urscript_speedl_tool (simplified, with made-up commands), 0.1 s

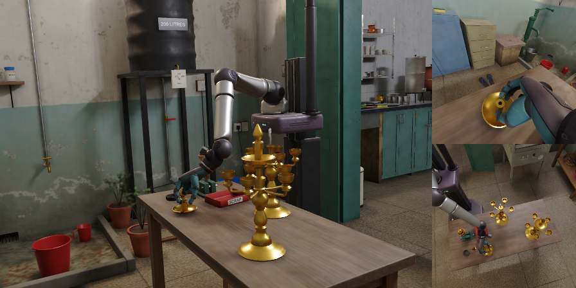R -134 418 1377, -18 89 -42, -92 0 38, 30, tips 16 25 124, 24 69 125, 6 71 125, -10 40 66, -22 39 59. Base. Camera 462, -1 15 99, 100 5 0

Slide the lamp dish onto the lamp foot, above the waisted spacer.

speedl(in_tool([0.003, 0.003, 0.005, 0.00, 0.00, 0.00]), a=5)
rq_move(185)
set_thumb([0.000, 0.000, 0.000])
set_index([0.000, 0.000, 0.000])
set_middle([0.000, 0.000, 0.000])
set_ring([0.000, 0.000, 0.000])
set_little([0.000, 0.000, 0.000])
set_base([0.000, 0.000, 0.00])
